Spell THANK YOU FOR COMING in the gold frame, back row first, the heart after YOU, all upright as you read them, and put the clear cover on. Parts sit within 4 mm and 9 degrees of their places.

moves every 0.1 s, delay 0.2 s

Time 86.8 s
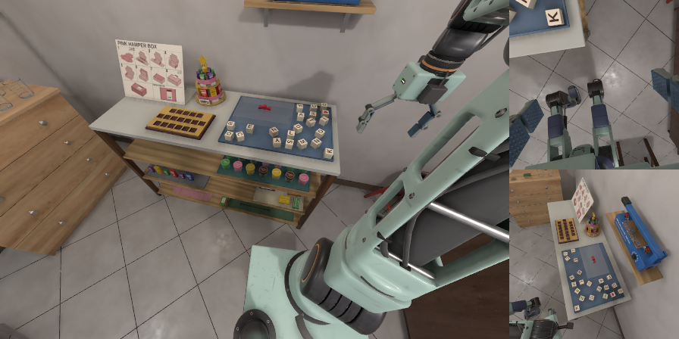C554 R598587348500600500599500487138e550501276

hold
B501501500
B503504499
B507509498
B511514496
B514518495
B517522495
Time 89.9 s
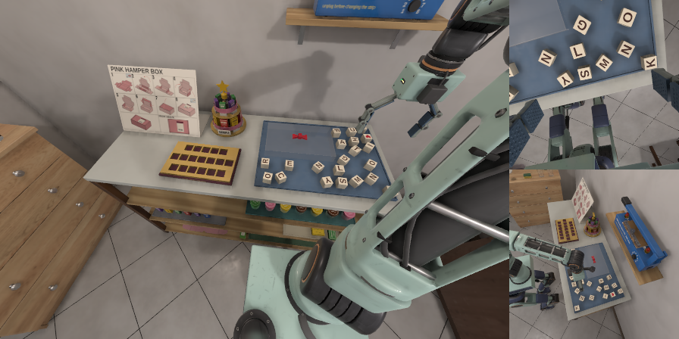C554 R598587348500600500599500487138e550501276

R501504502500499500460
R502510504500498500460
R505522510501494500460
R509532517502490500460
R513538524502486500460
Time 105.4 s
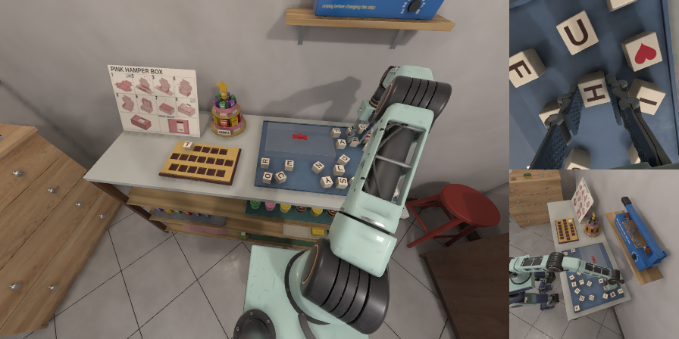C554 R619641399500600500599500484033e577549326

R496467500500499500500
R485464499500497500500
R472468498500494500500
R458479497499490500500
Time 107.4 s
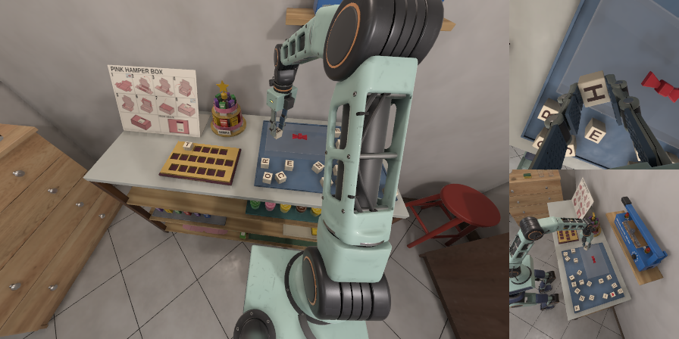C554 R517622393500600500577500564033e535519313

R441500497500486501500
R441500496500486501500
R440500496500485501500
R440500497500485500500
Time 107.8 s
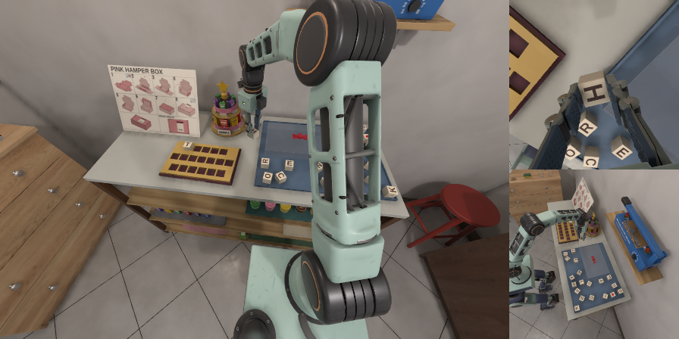C554 R492622391500600500562500579033e525522315

R442500497500486500500
R441500496500486501500
R442500496500486501500
R441501497501486501500
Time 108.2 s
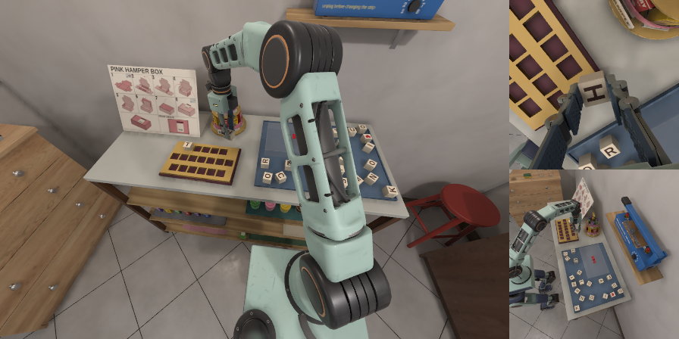C554 R466622389500600500543500590033e513529319

R442503497501486500500
R446508497500487500500
R453516497500489501500
R469524498501493501500
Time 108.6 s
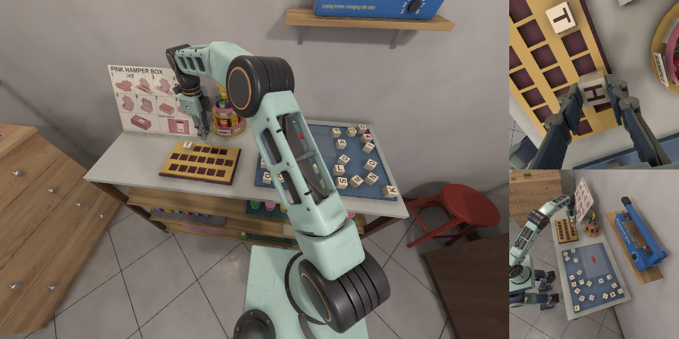C554 R441624387500600500523500597033e498543322

R483527499501496501500
R493520501
R498512501
hold
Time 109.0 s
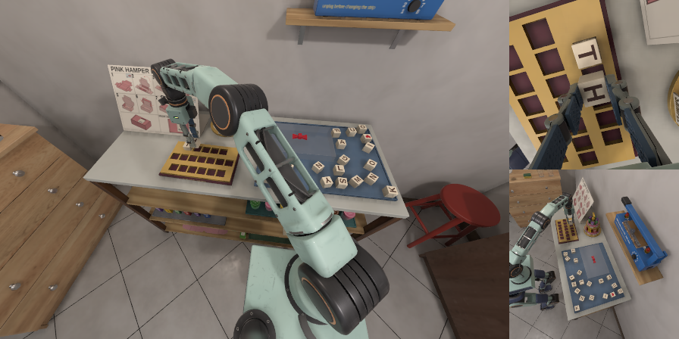C554 R432634387500600500516500599033e492552324

R501501500500500500500
hold
hold
hold
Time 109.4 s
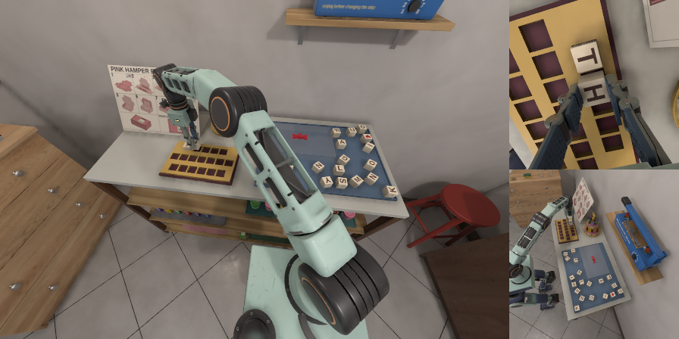C554 R432635387500600500516500599033e492552324

R501502500
R501505500
R501506501
R500505500
R500505500
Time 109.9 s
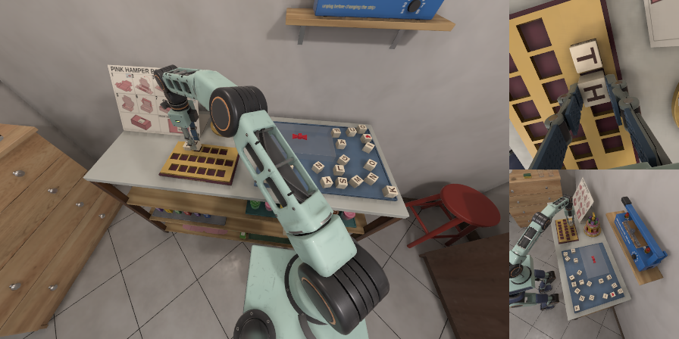C554 R432637387500600500516500599033e492552324

R500505500
R500505500
R500505500
R500505500
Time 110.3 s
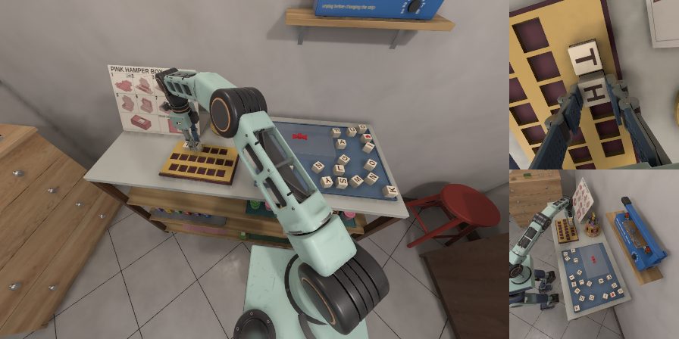C554 R432639387500600500516500599033e492553324

R500505500
hold
hold
R500501500500500500510
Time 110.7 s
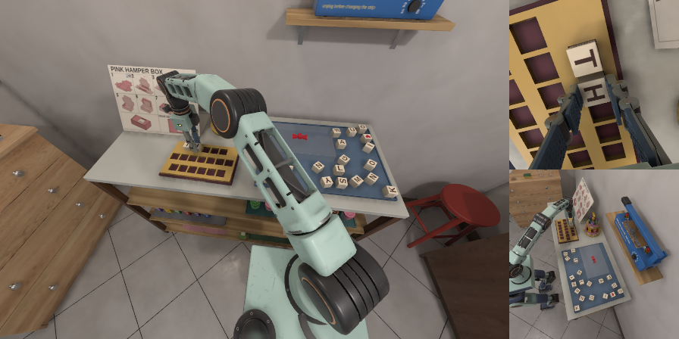C554 R432640387500600500516500599033e492553325

hold
hold
hold
R500499500
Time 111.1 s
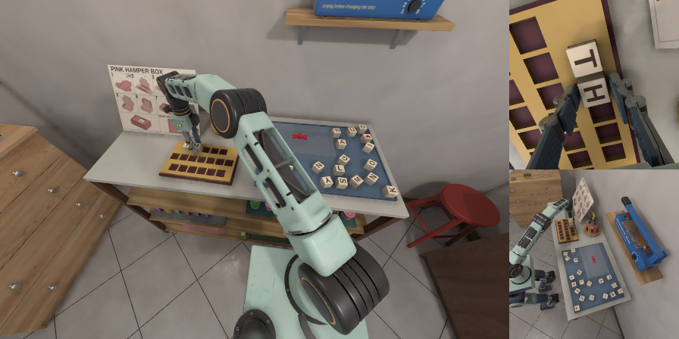C554 R432641387500600500516500599043e492553324

R500495500
R501488500
R505476500
R512467501
R527470501500499500500
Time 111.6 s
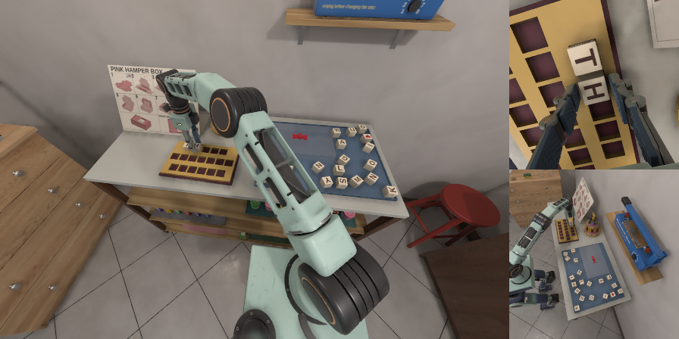C554 R432637387500600500516500599043e493551324

R542481501
R554491502
R560497502
R561500502
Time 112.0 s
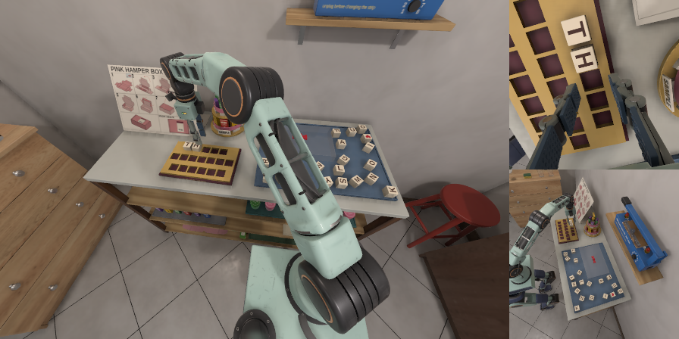C554 R446626388500600501515499599043e505537322

R561499503499499499500
R560499503
R562500503
R561500502
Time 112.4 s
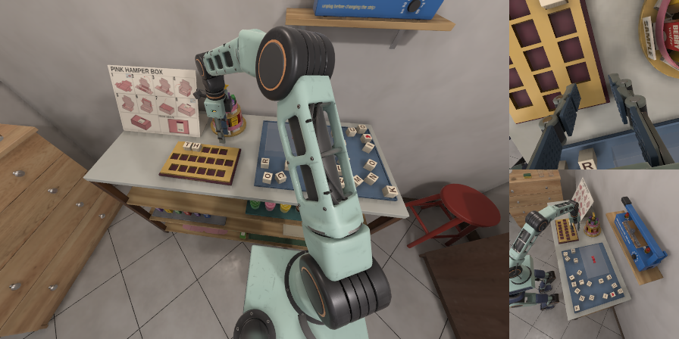C554 R473626389500600500514500599043e521527319

R561500502500499500500
R560500502
R560500503
R560500503
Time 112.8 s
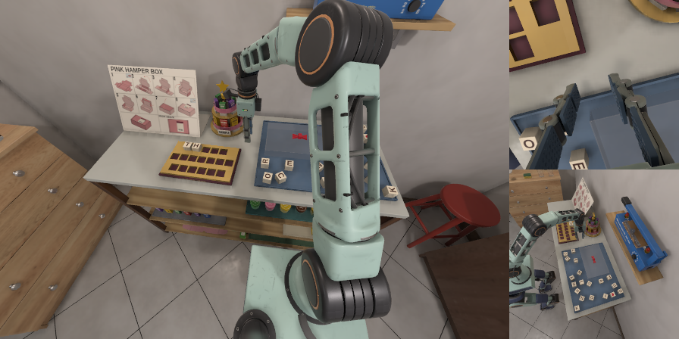C554 R500626390499600500513500599043e534521315

R560500502
R561500502500499499500
R561500502
R560500503
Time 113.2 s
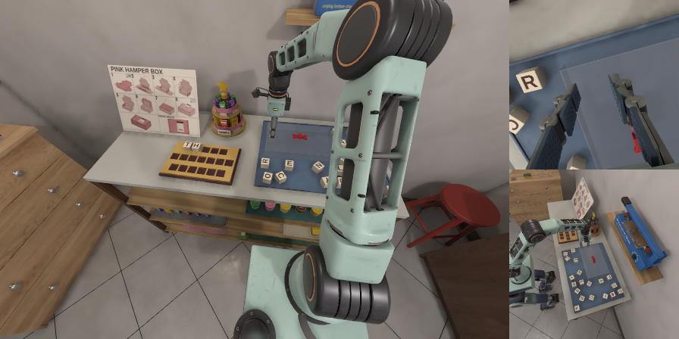C554 R526626391499600500513500599043e545519313

R561500503
R561500503
R561500503500499500500
R561500502
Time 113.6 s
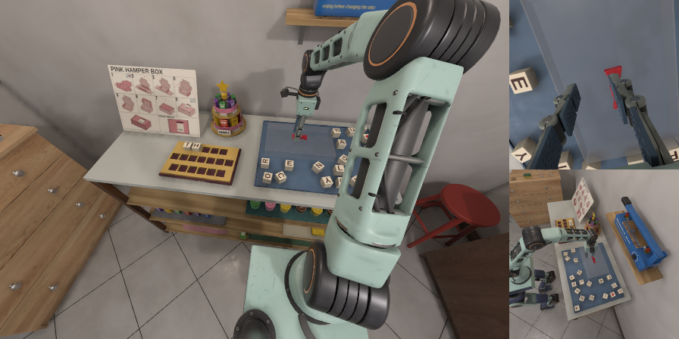C554 R553626392500600500512500599043e556521312

R561501502
R560501503500500499500
R559503502500499499500
R554510502
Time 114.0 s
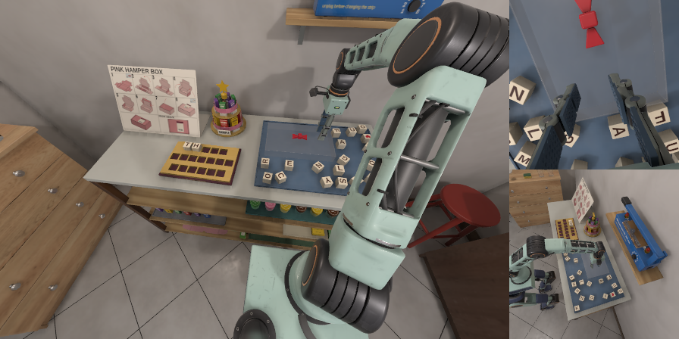C554 R579626394499600500511500599043e567526313

R545517502
R529517502
R514512501
R505505500
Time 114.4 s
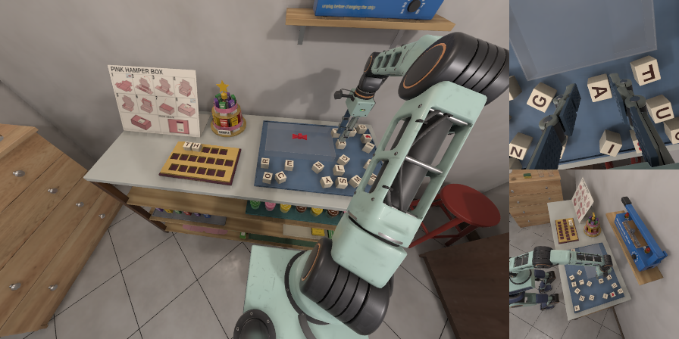C554 R601631395499600500510500599043e576534316

hold
hold
hold
R499505500
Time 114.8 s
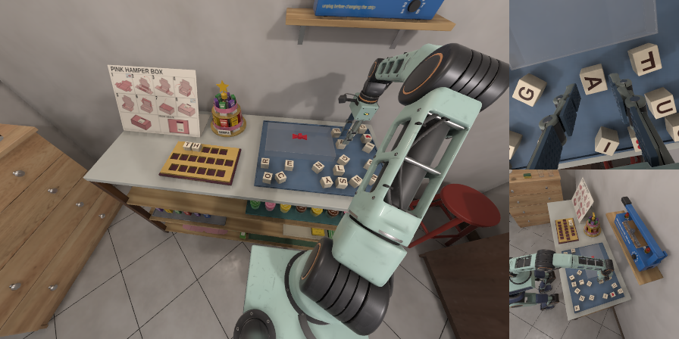C554 R603633395500600500510500599043e576535316

R498510500
R498514500
R499514500
R500513500
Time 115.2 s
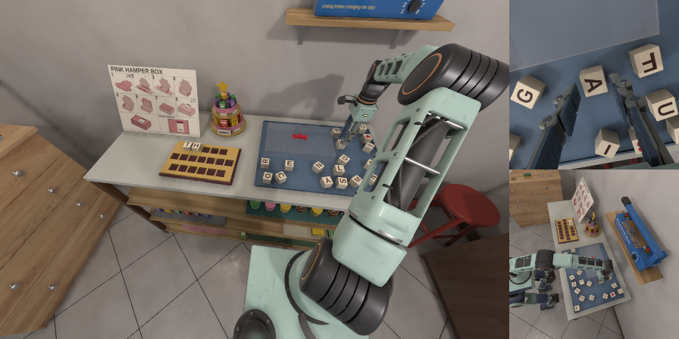C554 R603636395500600500510500599043e576535317

R500510500
R500505500
R500502500500500500485
hold
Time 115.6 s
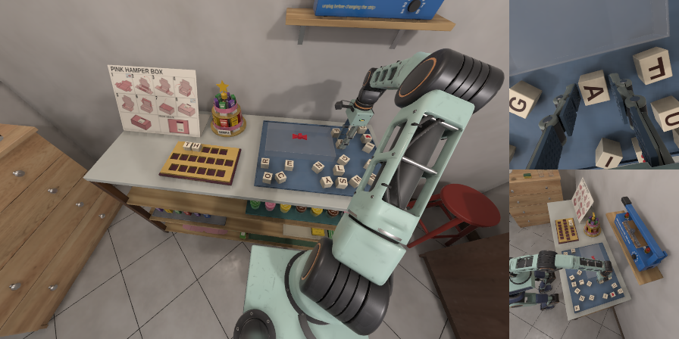C554 R603641395500600500510500599043e577537318

hold
hold
hold
hold
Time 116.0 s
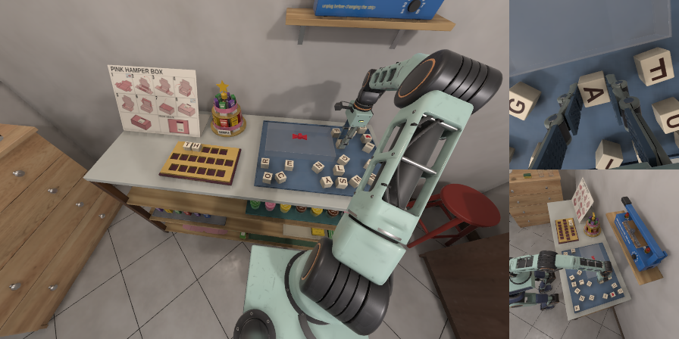C554 R603641395500600500510500599033e577537318

R500499500500500500494
R500494500
R500487500
R498474500
R494464499
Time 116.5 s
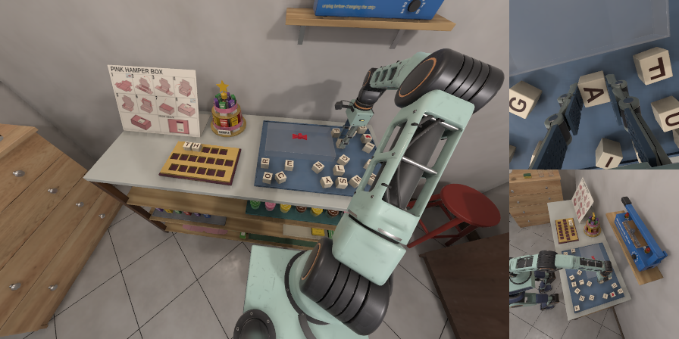C554 R603639395500600500510500599033e577536317

R482463499
R467471498
R452482498
R442493497500501500500
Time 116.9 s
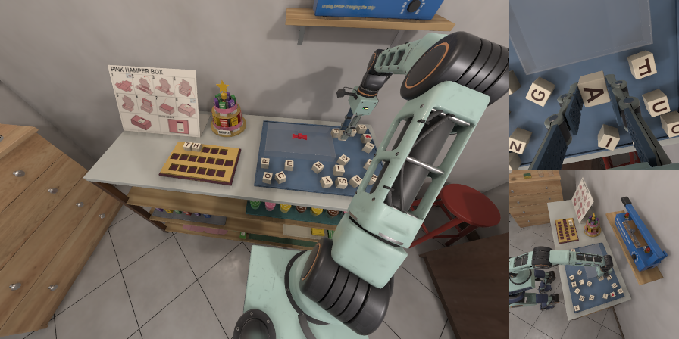C554 R595624394500600500510500599033e571528313

R438499497
R437500497
R437500496
R437500496499501501500
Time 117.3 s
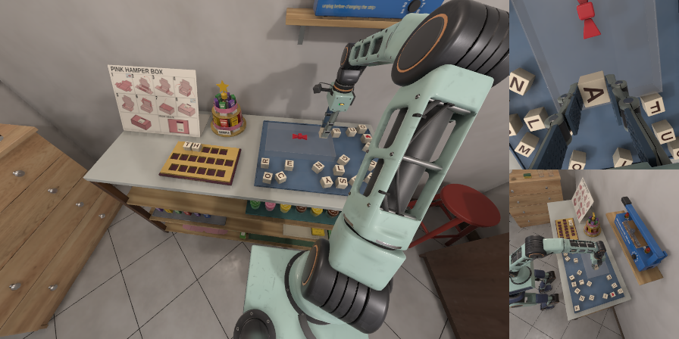C554 R569622393501600501511499599033e560521311

R437500497
R438500497
R437500497500500500500
R437500497501501500500
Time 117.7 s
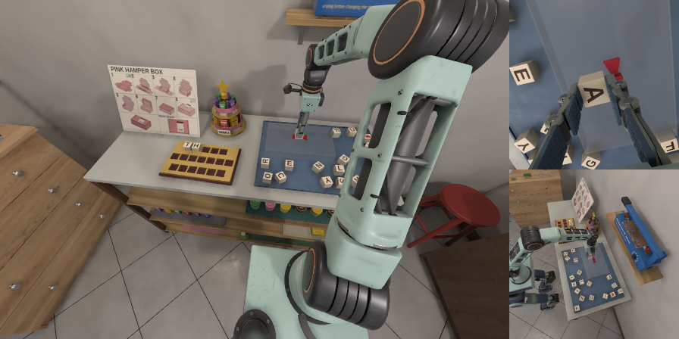C554 R542622391500600500512500599033e550518311

R438500497
R438500496
R438500497
R438500497500501501500
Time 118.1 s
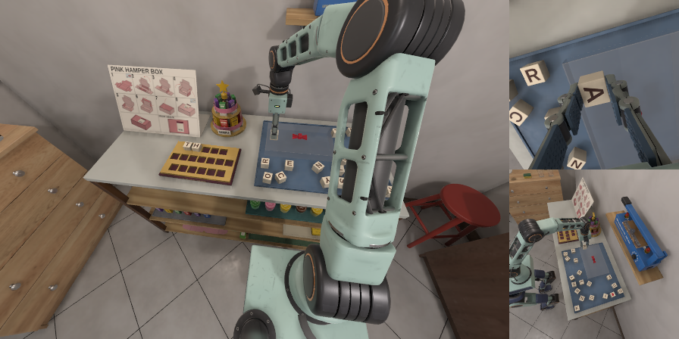C554 R514622389501600500513500599033e538518312

R438500497
R437500497
R438500497
R438500497
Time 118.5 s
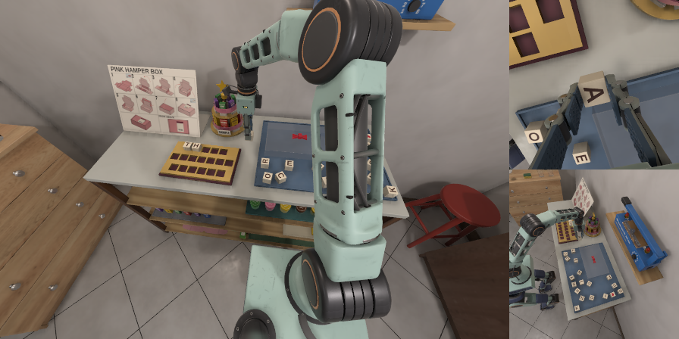C554 R486622388500600500514500599033e526522316

R438500497500501501500
R439502497
R442507497
R449514497
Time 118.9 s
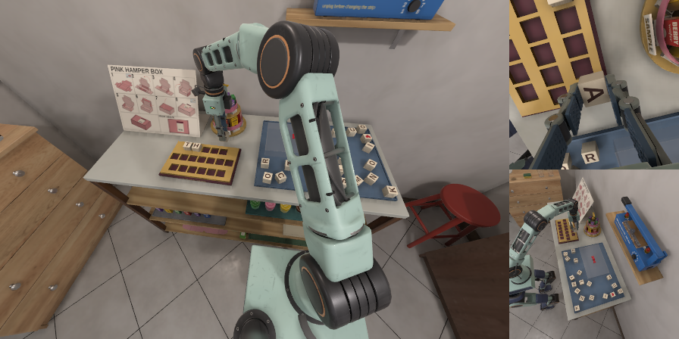C554 R459623386500600499515500599033e512531319

R464523498
R479528499501501501500
R492522500
R499513500500500500500
